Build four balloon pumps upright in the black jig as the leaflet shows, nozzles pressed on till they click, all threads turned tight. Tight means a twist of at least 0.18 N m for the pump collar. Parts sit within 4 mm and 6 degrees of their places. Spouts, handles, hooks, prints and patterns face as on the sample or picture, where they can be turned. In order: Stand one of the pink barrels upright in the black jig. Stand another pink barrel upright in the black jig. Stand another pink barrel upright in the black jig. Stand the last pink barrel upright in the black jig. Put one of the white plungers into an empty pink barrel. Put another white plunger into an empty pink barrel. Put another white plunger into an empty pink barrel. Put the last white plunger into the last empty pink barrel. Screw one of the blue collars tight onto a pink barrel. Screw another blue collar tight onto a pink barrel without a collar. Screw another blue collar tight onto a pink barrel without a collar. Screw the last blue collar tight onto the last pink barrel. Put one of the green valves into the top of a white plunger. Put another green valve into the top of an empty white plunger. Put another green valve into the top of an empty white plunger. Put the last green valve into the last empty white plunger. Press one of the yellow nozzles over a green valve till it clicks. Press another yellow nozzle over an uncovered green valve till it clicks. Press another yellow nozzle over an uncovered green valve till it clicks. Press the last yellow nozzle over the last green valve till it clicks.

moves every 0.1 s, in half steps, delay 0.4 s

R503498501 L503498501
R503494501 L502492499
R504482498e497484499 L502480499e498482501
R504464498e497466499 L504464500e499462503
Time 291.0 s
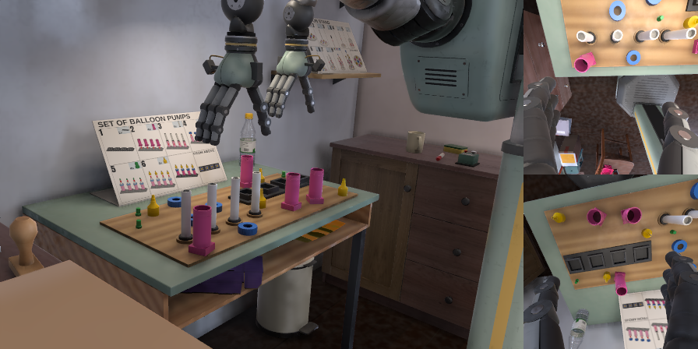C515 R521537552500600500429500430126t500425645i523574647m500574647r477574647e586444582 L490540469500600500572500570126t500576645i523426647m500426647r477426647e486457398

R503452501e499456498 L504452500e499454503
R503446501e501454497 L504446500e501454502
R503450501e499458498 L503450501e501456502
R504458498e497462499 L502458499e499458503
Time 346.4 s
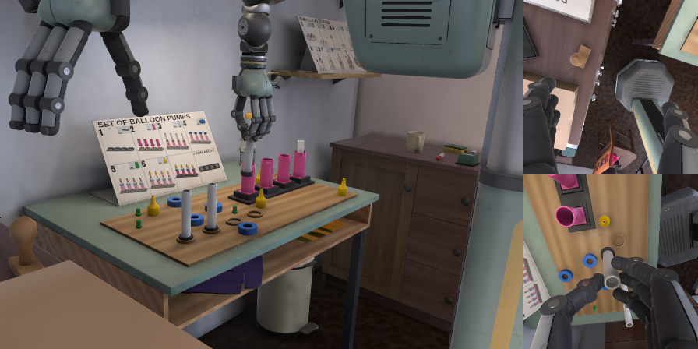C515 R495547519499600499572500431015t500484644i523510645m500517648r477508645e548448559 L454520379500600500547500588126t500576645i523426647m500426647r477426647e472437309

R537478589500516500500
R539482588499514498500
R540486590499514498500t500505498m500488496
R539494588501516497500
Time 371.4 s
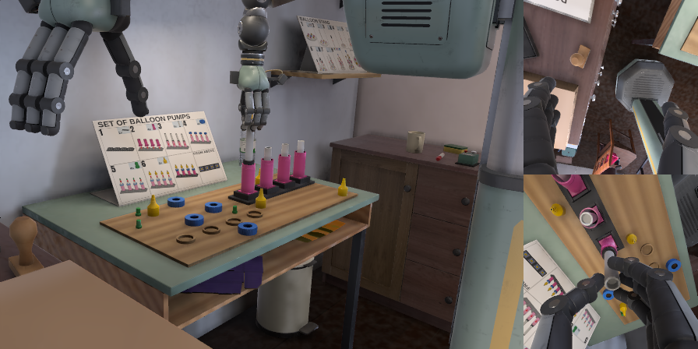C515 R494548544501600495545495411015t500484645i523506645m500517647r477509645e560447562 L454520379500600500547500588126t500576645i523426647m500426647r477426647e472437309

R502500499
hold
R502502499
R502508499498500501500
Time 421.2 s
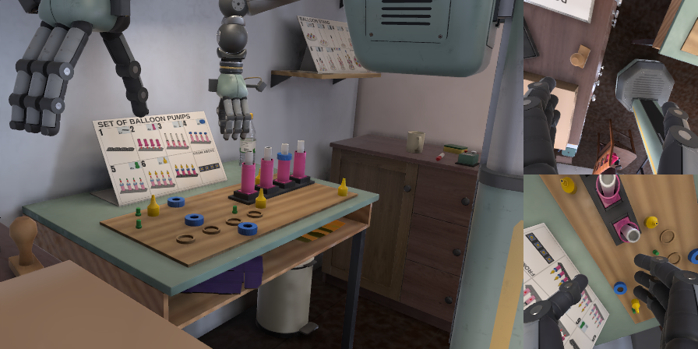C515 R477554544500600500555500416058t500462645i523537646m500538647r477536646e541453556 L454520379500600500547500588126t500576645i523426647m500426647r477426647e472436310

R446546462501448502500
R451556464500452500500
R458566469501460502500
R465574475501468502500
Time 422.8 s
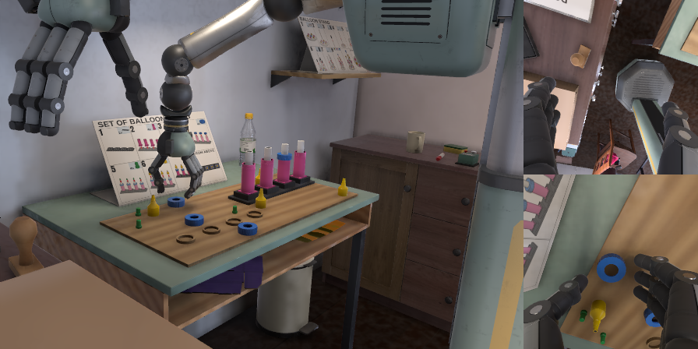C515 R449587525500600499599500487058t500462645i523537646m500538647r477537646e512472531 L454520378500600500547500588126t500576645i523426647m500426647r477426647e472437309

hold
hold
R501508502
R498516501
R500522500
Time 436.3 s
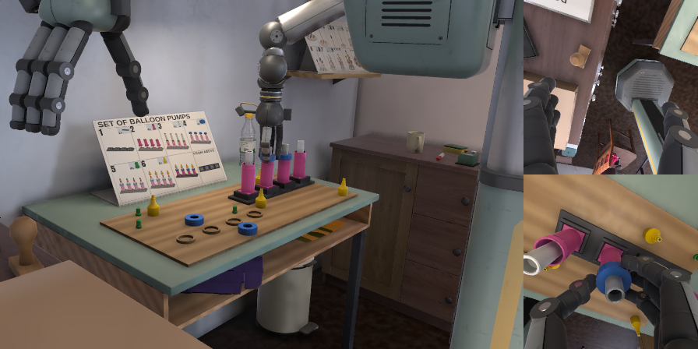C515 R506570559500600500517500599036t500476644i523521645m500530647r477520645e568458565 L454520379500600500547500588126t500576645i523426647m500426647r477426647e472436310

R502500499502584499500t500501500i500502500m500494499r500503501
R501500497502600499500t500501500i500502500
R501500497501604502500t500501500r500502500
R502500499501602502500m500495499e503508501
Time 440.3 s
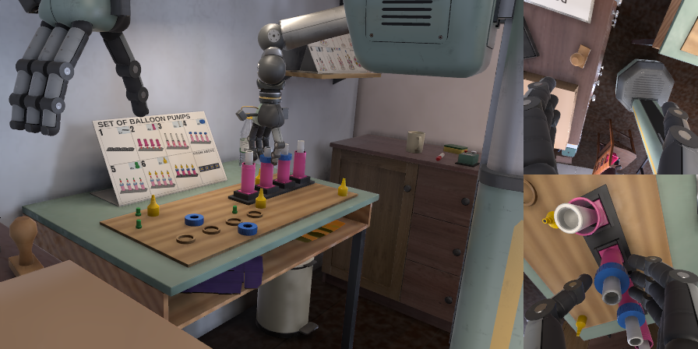C515 R506571559500600500442500581048t500467645i523530646m500533647r477530646e573474564 L454520379500600500547500588126t500576645i523426647m500426647r477426647e472437309

R502498499499394498500
R502498499500396500500
R502498499498394501500
R502498499497396499500e489486501
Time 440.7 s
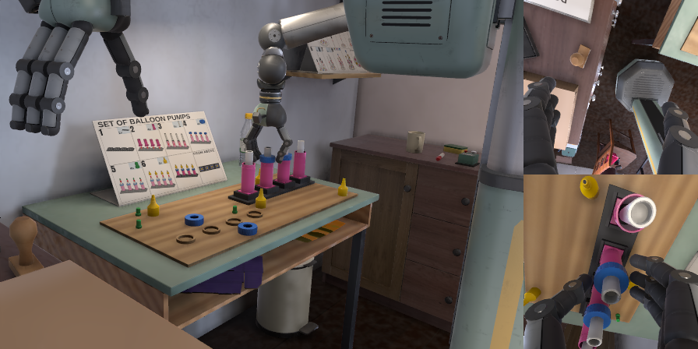C515 R506571559500600500402500522047t500467645i523532646m500532646r477532646e573471565 L454520379500600500547500588126t500576645i523426647m500426647r477426647e472437309

R500498500499394498500
R500498500500396500500
R502498499500396500500
R502498499500396500500
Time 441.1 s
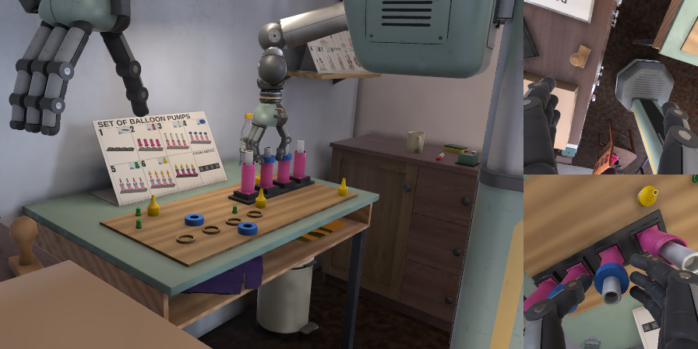C515 R506571559501600500416501446047t500467645i523532646m500532646r477532646e573470565 L454520379500600500547500588126t500576645i523426647m500426647r477426647e472437309

R502500499499396498500
R502500499499396498500e491486500
R502498499498396501500
R502496499498396501500
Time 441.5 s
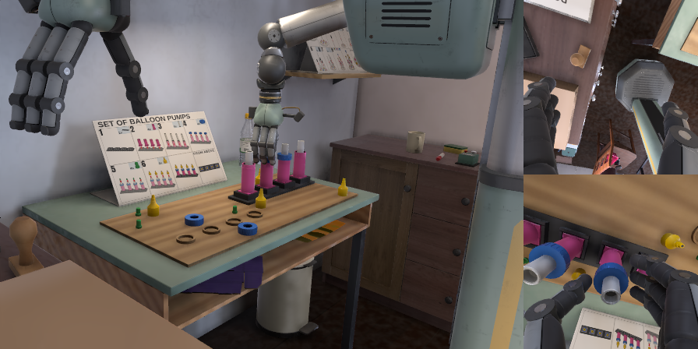C515 R506571559501600501480501402047t500467645i523532646m500532646r477532646e571468565 L454520379500600500547500588126t500576645i523426647m500426647r477426647e472437309

R502498499499394498500
R502498499499396498500
R503500501500398500500e491488500
R503500501500398500500
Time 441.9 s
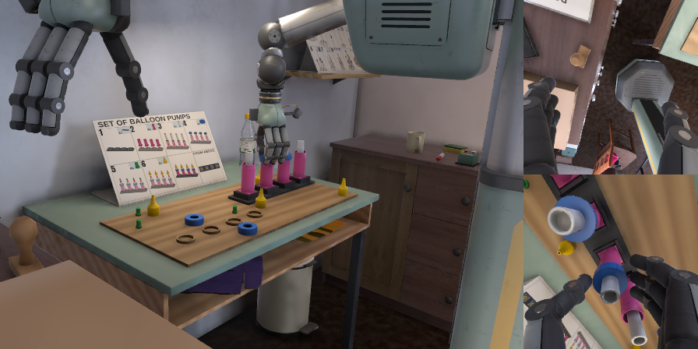C515 R506571559501600501556500417047t500467645i523532646m500532646r477532646e571466565 L454520379500600500547500588126t500576645i523426647m500426647r477426647e472437309

R502498499498396501500
R502498499497394499500
R500498500499394498500
R502498499500396500500e493486499
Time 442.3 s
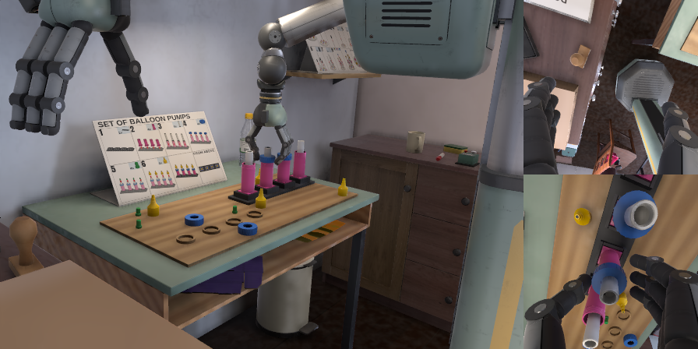C515 R506571559501600501600500491047t500467645i523532646m500532646r477532646e570463565 L454520379500600500547500588126t500576645i523426647m500426647r477426647e472437309

R501498497498396501500
R502498499500400500500t500502500i500498500m500499500r500498500
R502498499500414500500t500505500i500496500m500496500r500496500
R502498499499436498500i500496500r500496500
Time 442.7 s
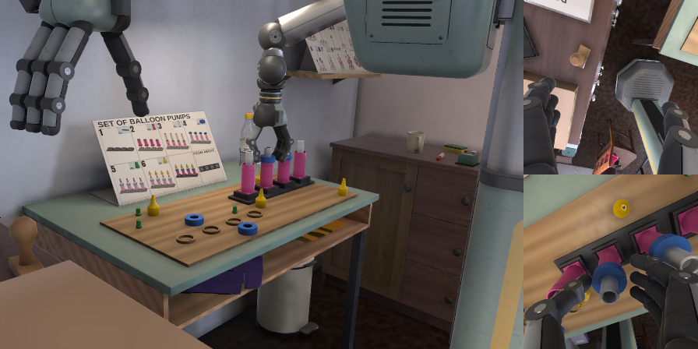C515 R506571559501600501582499557047t500467645i523532646m500532646r477532646e569462565 L454520379500600500547500588126t500576645i523426647m500426647r477426647e472437309

R502498499499466498500t500504500i500496500m500496500r500496500
R502498499500490500500t500501499i500500501m500500501r500500501
Rt500507498i500497500m500497500r500497500
Rt500514496i500494499m500493499r500494499
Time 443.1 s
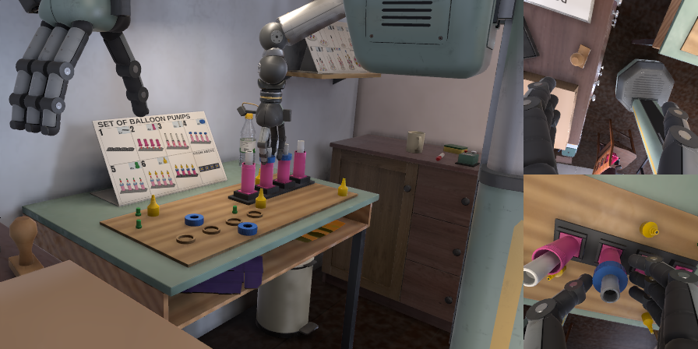C515 R506571559500600501526499596043t500469645i523530646m500530646r477529646e568459565 L454520379500600500547500588126t500576645i523426647m500426647r477426647e472437309

Rt500517495i500492498m500491498r500492498
Rt500513496i500495498r500495498
Rt500510498i500496499m500488498r500496499
R502500499500516500500t500505499i500499500m500489498r500500501
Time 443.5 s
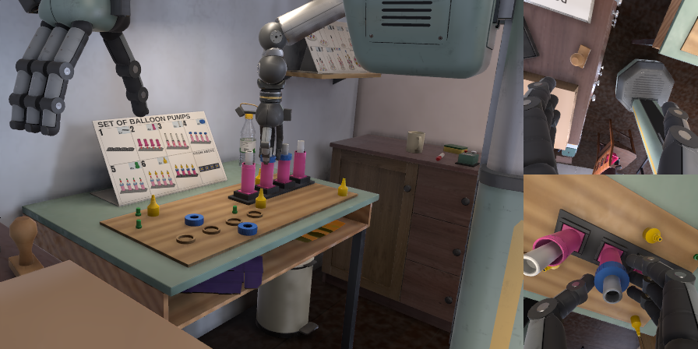C515 R506571559501600501517499599039t500473644i523527647m500529647r477527647e568459565 L454520379500600500547500588126t500576645i523426647m500426647r477426647e472437309

R502500499501542502500t500503500i500500501m500491499r500502501e499500498
R502500499501570502500t500502500i500502501m500492499
R500500500501590502500t500501501i500503501m500493499r500503501
R500500500500600500500t500500501
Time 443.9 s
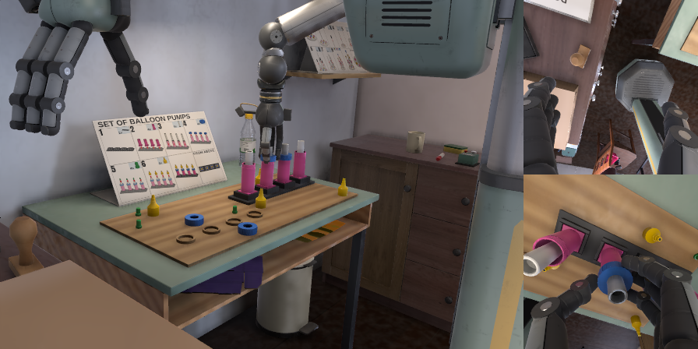C515 R506571558501600501522499598037t500477644i523521645m500531647r477521645e568459565 L454520379500600500547500588126t500576645i523426647m500426647r477426647e472437309

R502500499500606500500m500494499
R504500498501604502500t500501499m500495499r500502500e498506501
R504500498503604501500t500501499i500501500m500496499
R502500499501604502500
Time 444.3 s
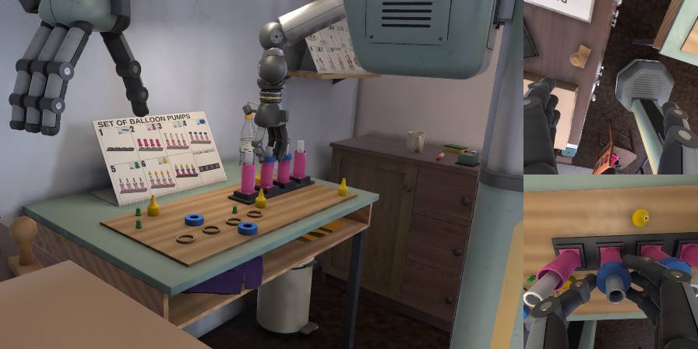C515 R506571558500600501569499573038t500475645i523523646m500530647r477523646e569460565 L454520379500600500547500588126t500576645i523426647m500426647r477426647e472437309

R502500499501606502500i500501500
R502500499500604500500t500503499m500496499
R502500499500604500500t500505499i500499500m500495499r500498500
R502500499501606502500t500507499i500498500m500494499
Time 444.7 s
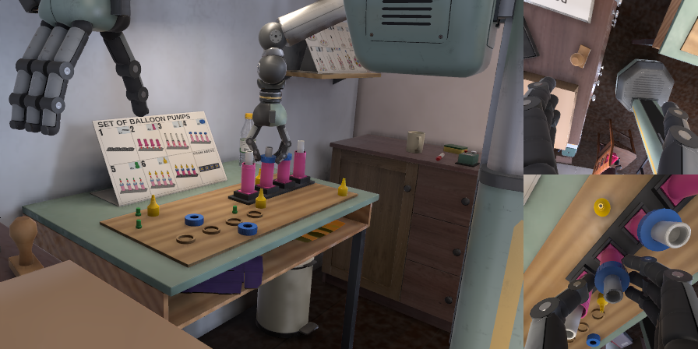C515 R506571558500600501600500501039t500473645i523525646m500529647r477525646e569462565 L454520379500600500547500588126t500576645i523426647m500426647r477426647e472437309

R502500499503606501500e497508499
R502498499502604499500
R502500499500602500500t500504499m500495499
R502500499501606502500t500502499i500501500m500495499r500501500
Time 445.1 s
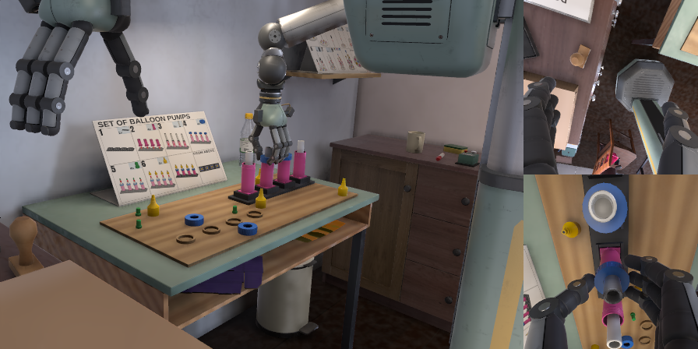C515 R506571558500600501564501423038t500473645i523524646m500529647r477524646e571466565 L454520379500600500547500588126t500576645i523426647m500426647r477426647e472437309

R502500499501604502500m500496499e500506500
R501500497501604502500i500502500
R499498498501604502500t500502500r500501500
R500500500501606502500m500496500
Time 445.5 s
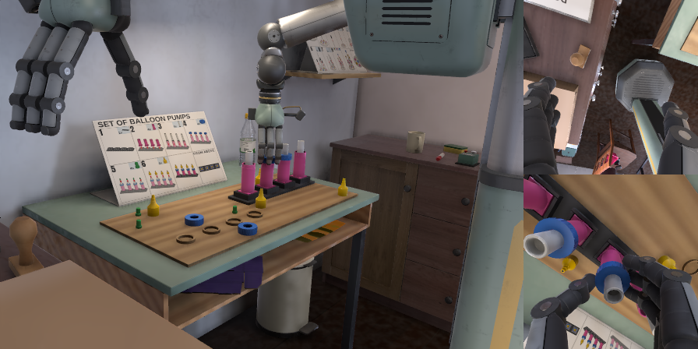C515 R506571559501600501490501401038t500473645i523523646m500529647r477524646e571468565 L454520379500600500547500588126t500576645i523426647m500426647r477426647e472437310

R502500499500606500500t500504499i500499500m500495499r500499500e497506499
R502500499500604500500t500505499
R502500499503604501500
R502500499503604501500
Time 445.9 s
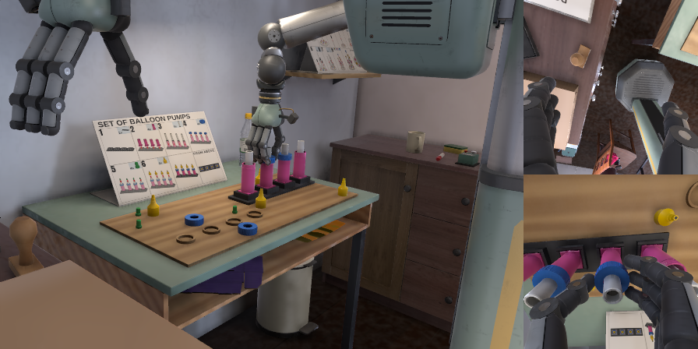C515 R506571558501600501428501430039t500472645i523525646m500529647r477525646e572469565 L454520379500600500547500588126t500576645i523426647m500426647r477426647e472437309

R502498499501604502500t500503500m500496500r500501500
R502498499501606502500i500501500e497504499
R502500499501602502500t500502500m500497500
R501500497501594502500t500501500m500498500
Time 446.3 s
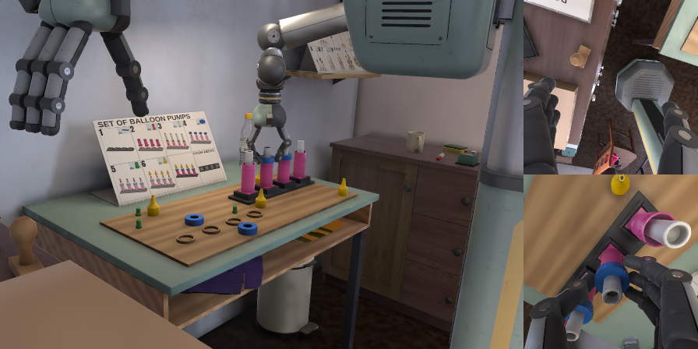C515 R506571559501600501400501502038t500473645i523524646m500529647r477524646e572471565 L454520379500600500547500588126t500576645i523426647m500426647r477426647e472437309

R502500499500576500500t500500499i500499500m500500499r500499500
R502498499500550500500i500500499m500501500r500499500
R502500499500520500500t500499500i500501500r500501500
Rt500499500i500502500m500501500r500502500
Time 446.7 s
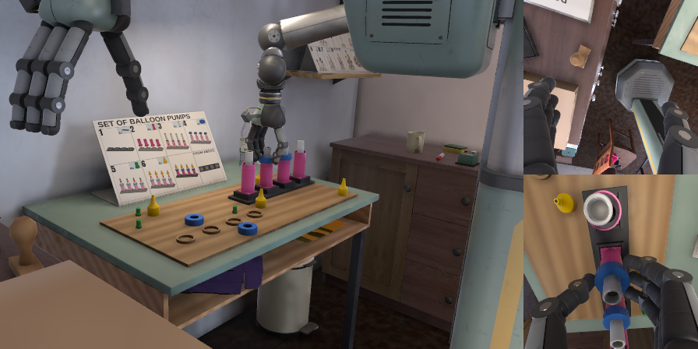C515 R506571558500600501430500572039t500473645i523525646m500529647r477525646e573473565 L454520379500600500547500588126t500576645i523426647m500426647r477426647e472437309

Rt500498500i500503501m500502500r500503500
Rt500494500i500506500m500505500r500506500
Rt500495500i500506500m500504500r500506500
Rm500502500
